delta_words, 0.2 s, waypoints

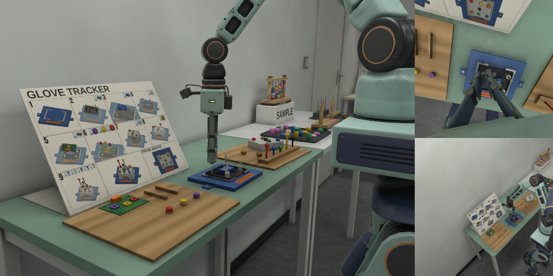R 15 252 933, -1 100 0, 9 0 100, 12. Base. Camera 1147, 0 22 98, 100 -1 0

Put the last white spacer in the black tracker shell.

R down 3 tipaway 0 close 12 B500500500
